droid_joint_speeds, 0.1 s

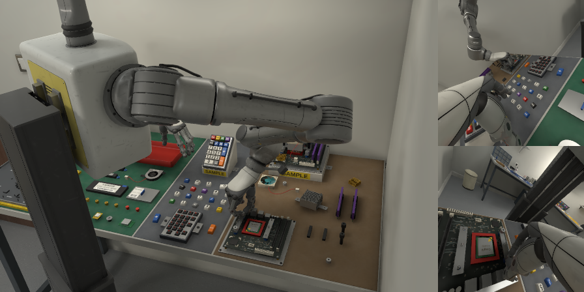R joints 63 45 -99 113 102 -63 -100, 373 -158 36, -2 0 -100, -98 19 2, 0, tips 18 40 122, 19 62 123, 7 48 68, -11 45 61. L joints 27 72 -65 140 58 -42 -11, 378 193 133, 0 -1 -100, -14 99 -1, 104, tips 9 10 133, 25 -112 135, 7 -113 135, -11 -113 131. Torso joints 906. Base. Camera -307 -903 880, 54 67 -51, 75 -66 -7

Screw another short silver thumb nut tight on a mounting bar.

[-0.36, 0.53, 0.16, 0.33, -0.36, 1.07, 1.46, 1.00, 0.000, 0.000, 0.000, 0.000, 0.000, 0.000, 0.000, 0.000, 0.000, 0.000, 0.019, -0.007, 0.00, -0.01, 0.00, 0.00, 0.00, -0.01, 0.00, 0.00, 0.000, 0.000, 0.000, 0.000, 0.000, 0.000, 0.000, 0.000, 0.000, 0.000, 0.000, 0.000, 0.000, 0.000, 0.000, 0.00]
